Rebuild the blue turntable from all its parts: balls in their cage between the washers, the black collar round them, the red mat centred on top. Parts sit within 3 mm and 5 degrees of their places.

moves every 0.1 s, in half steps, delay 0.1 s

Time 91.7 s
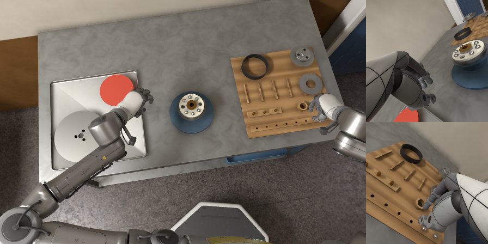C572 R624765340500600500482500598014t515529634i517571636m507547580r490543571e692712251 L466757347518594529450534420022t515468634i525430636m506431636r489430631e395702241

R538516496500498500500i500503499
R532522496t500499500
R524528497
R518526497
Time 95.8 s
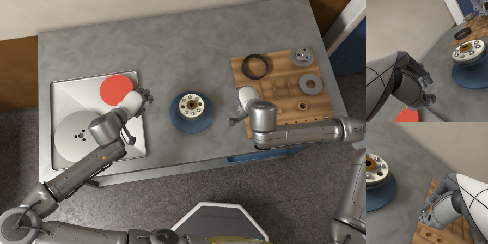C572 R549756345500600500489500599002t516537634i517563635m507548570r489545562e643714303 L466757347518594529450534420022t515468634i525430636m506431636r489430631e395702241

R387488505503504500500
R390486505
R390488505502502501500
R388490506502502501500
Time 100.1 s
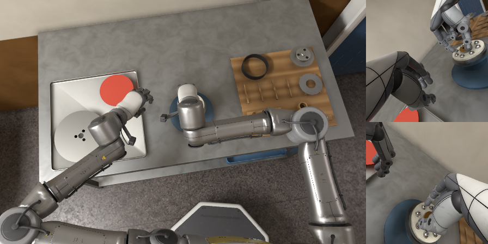C572 R504755348500600501494499600018t515527634i516575635m507547579r489543571e595711311 L465757347518594529450534420022t515468634i525430636m506431636r489430631e395702241

R602494493t500501500
R614502493498498499500e609506497
R619506492498498499500e613504489
R619506492498496499500e614508482
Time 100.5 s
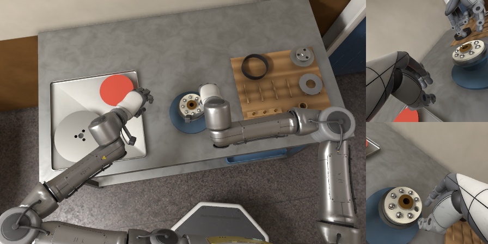C572 R526755347500600501492499600017t515528634i517574635m507547580r489543571e618712311 L466756347518594529450534420022t515468634i525430636m506431636r489430631e395702241

R619508492e614514475
R620508493497496500500e614512466
R619508492e613506458
R619506492498496499500
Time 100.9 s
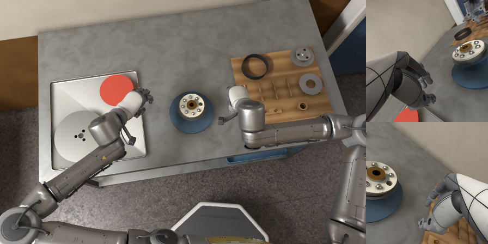C572 R550757346499600500490499599017t515528634i517574635m507547580r489543571e642714304 L466756347518594529450534420022t515468634i525430636m506431636r489430631e395702241

R619508492
R619506492498496499500
R619508492
R619508492500496500500
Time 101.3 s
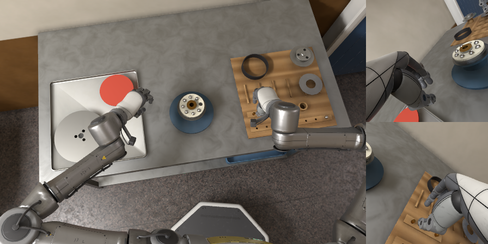C572 R572758345500600500487500599017t515528634i517574635m507547580r489543571e659715295 L466757347518594529450534420022t515468634i525430636m506431636r489430631e395702241

R619508492500496500500e589496416
R619508492500496500500e579488412
R616506492
R617508493498498499500
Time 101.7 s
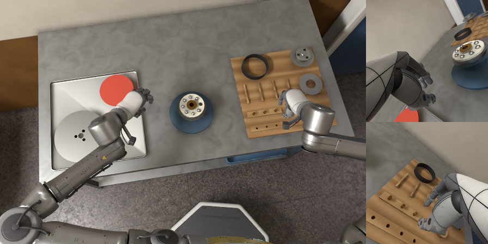C572 R599760343500600501484499599017t515528634i517574635m507547580r489543571e681714272 L466757347518594529450534420022t515468634i525430636m506431636r489430631e395702241

R617506493498496499500
R619508492500496500500
R617512490
R614516491500498500500
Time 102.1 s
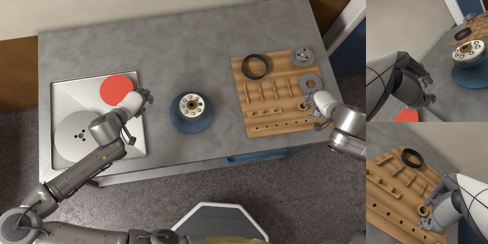C572 R621762342500600500482500598017t515528634i517574635m507547580r489543571e690712258 L466757347518594529450534420022t515468634i525430636m506431636r489430631e395702241

R604528493500498500500
R589538495500498500500
R559544496
R530542497e505506488
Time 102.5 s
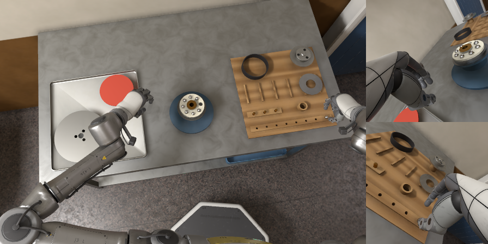C572 R642770341500600500480500598017t515528634i517574635m507547580r489543571e696711242 L466756347518594529450534420022t515468634i525430636m506431636r489430631e395702241

R508528497
hold
hold
hold
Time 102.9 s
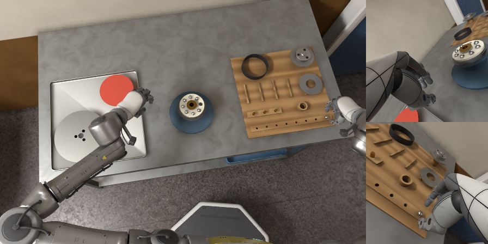C572 R643774341500600500481500598017t515528634i517574635m507547580r489543571e696711241 L466757347518594529450534420022t515468634i525430636m506431636r489430631e395702241

hold
hold
R498498499
hold
R498498499
R498498499
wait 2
R500512497t500502500i499497500
R500522497t501504500i500495500
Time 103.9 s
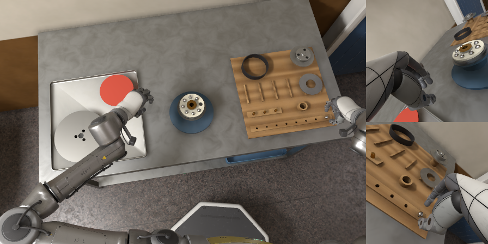C572 R642774341500600500480500598016t515528634i516573636m507547580r489543571e696712242 L466757347518594529450534420022t515468634i525430636m506431636r489430631e395702241

R501522498i500495500
R501512498t501504500i501494500
Ri500495500
R500500497t500503500i500494500
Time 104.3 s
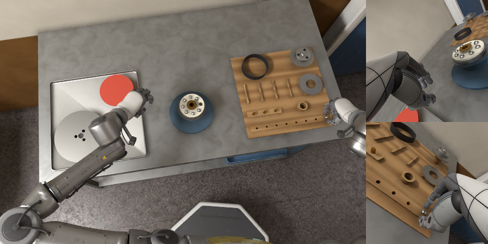C572 R642778341500600500480500598008t516533634i517566636m507547580r489543571e696714242 L466757347518594529450534420022t515468634i525430636m506431636r489430631e395702241

Rt500503501i500494500
Rt501503500i501494500
Rt501504500i500499499
Rt501505500i500500499
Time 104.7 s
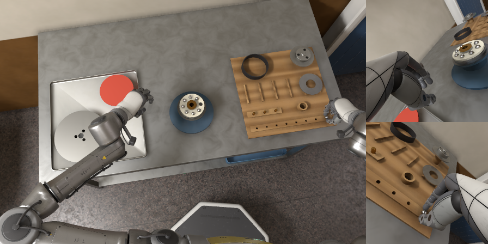C572 R642778341500600500480500598003t516536634i517563636m507547580r489543571e696714242 L466757347518594529450534420022t515468634i525430636m506431636r489430631e395702241

Rt500502500i501494499
Rt501505498i502489498m500500498r500500498
Rt500506498i502488497m500500496r500500497
R500498497t500506498r500500497
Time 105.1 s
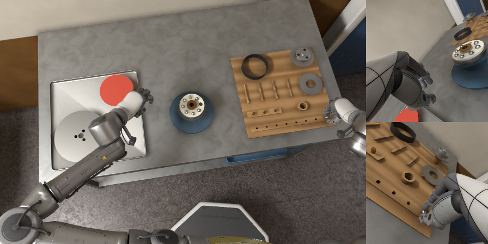C572 R642778341500600500480500598002t516537634i517562636m507547578r489543569e696714242 L466757347518594529450534420022t515468634i525430636m506431636r489430631e395702241

R500484497t500507498m500500497r500500497
R497466497t500507498i501491497m500500497r500500497
R482446500t501508498m500500497r500500497
R459436501t501508498m500500497r500500497
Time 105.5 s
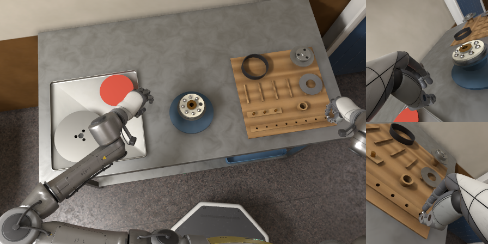C572 R641772341500600500481500598003t516536635i517561636m507548574r489543566e696711242 L466756347518594529450534420022t515468634i525430636m506431636r489430631e395702241

R431440503t501508498m500500497r500501497
R410452506500498500500
R396468507t501508498m500500497r500501499e471506576
R393478508t501508498r500502499
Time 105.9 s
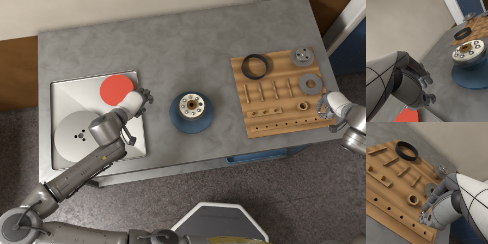C572 R624762342500600500480500598003t516536635i517561636m507548571r489544563e692711253 L466757347518594529450534420022t515468634i525430636m506431636r489430631e395702241

R390484508
R390486508500498500500
R391490506
R391490506
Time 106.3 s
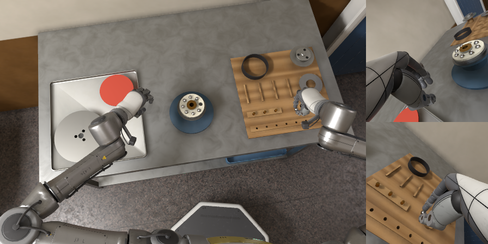C572 R601759344500600500479500598003t516536635i517561636m507548570r489546562e682714271 L466757347518594529450534420022t515468634i525430636m506431636r489430631e395702241

R391488506e431504586
R391488506e428496580
R391488506502498501500
R391490506
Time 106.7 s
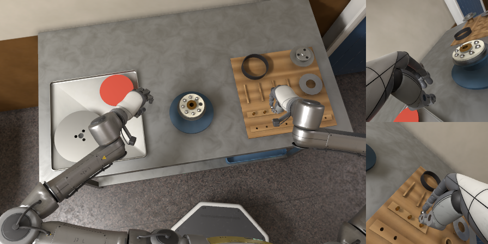C572 R578757346500600500479500598003t516536635i517561636m507548570r489546562e667714288 L466757347518594529450534420022t515468634i525430636m506431636r489430631e395702241

R393490508
R393488508500498500500
R393488505
R393488505e399490550
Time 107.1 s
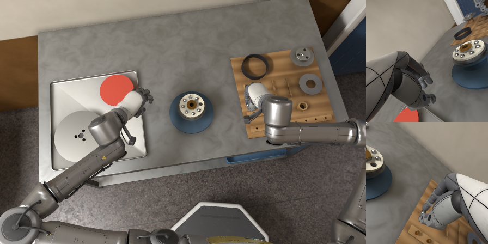C572 R555755348500600499478501598003t516536635i517561636m507548570r489546562e648714301 L466757347518594529450534420022t515468634i525430636m506431636r489430631e395702241

R393488505e400488543
R393488508502498501500e400488535
R393488508
R397492506
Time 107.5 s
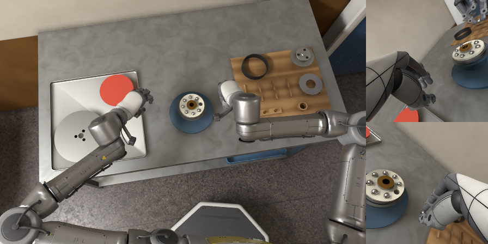C572 R535754349501600499477501597003t516536635i517561636m507548570r489546562e632712307 L466757347518594529450534420022t515468634i525430636m506431636r489430631e395702241

R411506505
R432522505
R463532503
R490532499
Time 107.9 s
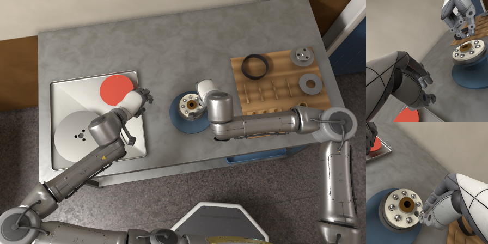C572 R517757351501600499477501597003t516536635i517561636m507548570r489546562e612713311 L465757347518594529450534420022t515468634i525430636m506431636r489430631e395702241

R504518498
R503506497i501493498
hold
hold
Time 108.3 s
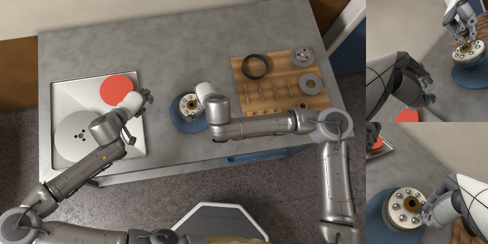C572 R517760351500600500477500597003t516536635i517561636m507548570r489546562e612715312 L466757347518594529450534420022t515468634i525430636m506431636r489430631e395702241

hold
R504498498
R505498497
R507498498
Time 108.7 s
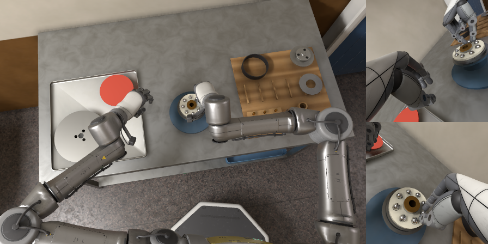C572 R517760351500600500477500597003t516536635i517561636m507548570r489546562e612716312 L466757347518594529450534420022t515468634i525430636m506431636r489430631e395702241

hold
hold
hold
Rt501505499i501496499
Rt500501500i500499500
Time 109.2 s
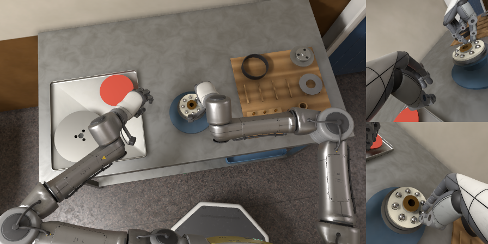C572 R517760351500600500477500597003t516536635i517561636m507548570r489546562e613716312 L466757347518594529450534420022t515468634i525430636m506431636r489430631e395702241

Rt500499500i500501500
hold
Rt500499500i500501500
Rt500499500i500501500
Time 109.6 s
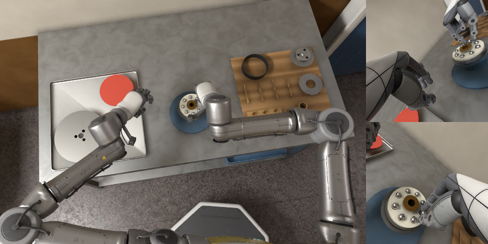C572 R517760351500600500477500597005t516534635i517562636m507548570r489546562e613716312 L466757347518594529450534420022t515468634i525430636m506431636r489430631e395702241

Rt499496500i499505500
Ri499509499m500500502r500499504
Rt500498499i499506499m500497505r500498506
Rt500501500m500499508r500498507
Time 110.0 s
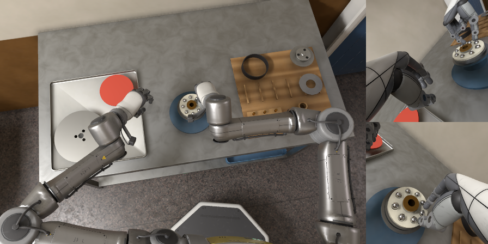C572 R517760351500600500477500597011t515530635i517568636m507547571r489545564e613716312 L466757347518594529450534420022t515468634i525430636m506431636r489430631e395702241

R503492497t501502500r500499505
R503480497i500499500
R508466499m500500502r500500502
R527456502m499500502
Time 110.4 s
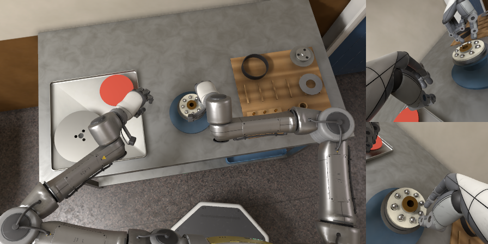C572 R518757351500600500477500597009t516532635i516569635m507546578r489544570e613714311 L466757347518594529450534420022t515468634i525430636m506431636r489430631e395702241

R543458505e535474493
R549472508m500501502e538484493
R542486507m500501501e532492493
R523496504
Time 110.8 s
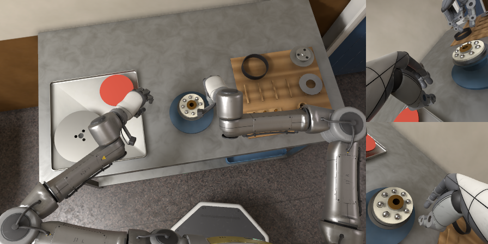C572 R527751353500600500477500597009t516532635i517569635m507547580r489544571e621710310 L466757347518594529450534420022t515468634i525430636m506431636r489430631e395702241

hold
hold
hold
hold
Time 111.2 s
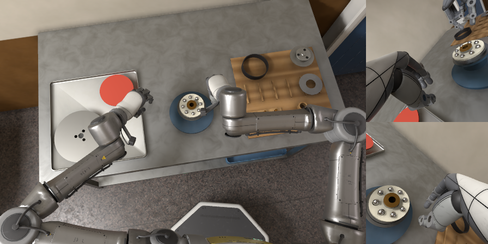C572 R527751353500600500477500597009t516532635i517569635m507547580r489544571e621710310 L466757347518594529450534420022t515468634i525430636m506431636r489430631e395702241

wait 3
Ri500501501
Rt499493501i500510502m500501506
Rt496478502i501524502m499510532
Rt494465500i504532501m497539551
Rt495469498i506531498m500561545
Rt497478496i504518497m501555522
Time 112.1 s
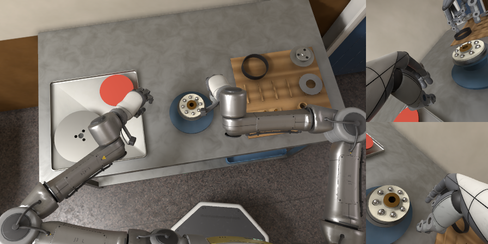C572 R527751353500600500477500597046t512512637i518592638m505557613r489544571e621710310 L466757347518594529450534420022t515468634i525430636m506431636r489430631e395702241

Ri505510498m502530504
Rm501510500
hold
R508498499500498500500t500499500m500501500
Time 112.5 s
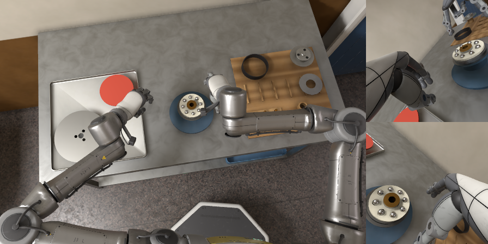C572 R527751353500600500477500597104t509491633i524612635m507611636r489544571e621710310 L466757347518594529450534420022t515468634i525430636m506431636r489430631e395702241

R529500504500494500500
R554502508500488500500
R580506514502482501500
R598508519502474501500
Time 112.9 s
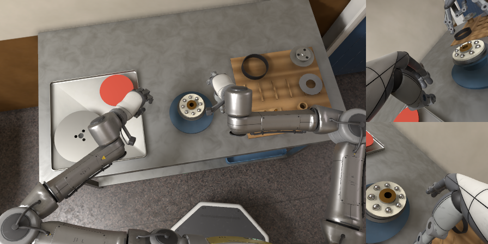C572 R534751354500600500471500596104t509490633i525611635m507612636r489544571e632712307 L465757347518594529450534420022t515468634i525430636m506431636r489430631e395702241

R609508521500468500500
R612508520500466500500e600510455
R614508522500464500500
R611508522499462502500
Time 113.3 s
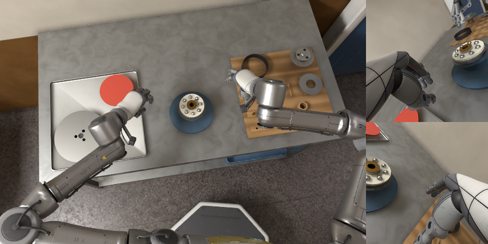C572 R557753359500600501450499587104t509490633i525611635m507612636r489544571e653714298 L466756347518594529450534420022t515468634i525430636m506431636r489430631e395702241

R608508522499460502500
R608508522500460500500
R606508521500460500500
R606508521500462500500
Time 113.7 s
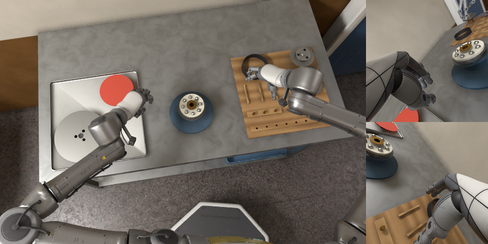C572 R579756364500600500427499569104t509490633i525611635m507612636r489544571e666716289 L466757347518594529450534420022t515468634i525430636m506431636r489430631e395702241

R608508522500462500500
R611510522500460500500
R611510522500462500500
R611512522500464500500
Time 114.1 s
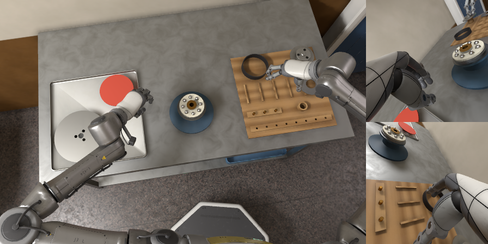C572 R601758369499600501411499546104t509490633i525611635m507612636r489544571e670719285 L466757347518594529450534420022t515468634i525430636m506431636r489430631e395702241

R611516522501466498500e490508512
R606528521500470497500
R593540518500478497500
R573552513500486497500
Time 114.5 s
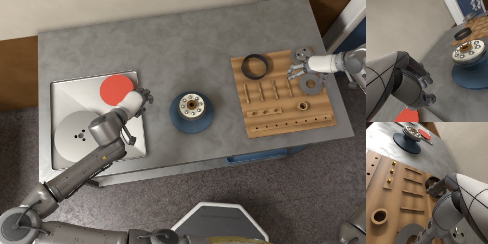C572 R624762374498600501403498524104t509490633i525611635m507612636r489544571e669722287 L466756347518594529450534420022t515468634i525430636m506431636r489430631e395702241

R543552508
R520542501
R506520500
hold
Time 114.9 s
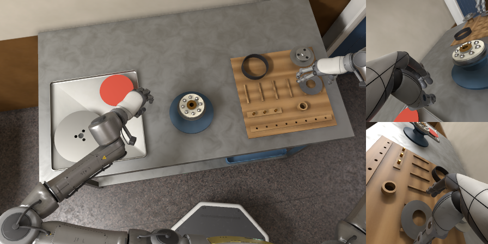C572 R632772376498600501402498520104t509490633i525611635m507612636r489544571e668726288 L466757348518594529450534420022t515468634i525430636m506431636r489430631e395702241

R500498497
hold
hold
hold
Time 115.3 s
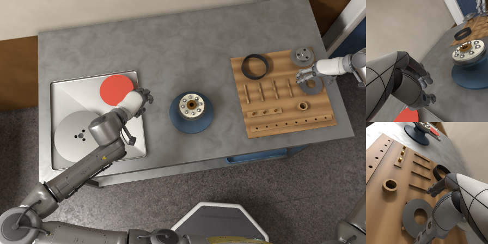C572 R632772376499600501402499520104t509490633i525611635m507612636r489544571e668726287 L466757347518594529450534420022t515468634i525430636m506431636r489430631e395702241

hold
R498498499
hold
hold
R500498497
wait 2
R501508498
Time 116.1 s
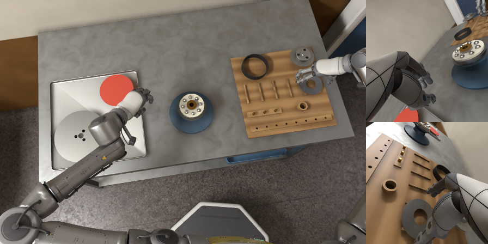C572 R632772376499600501402499520104t509490633i525611635m507612636r489544571e668726288 L466757347518594529450534420022t515468634i525430636m506431636r489430631e395702241

R501518498
R501524498
R501524498
R501522496
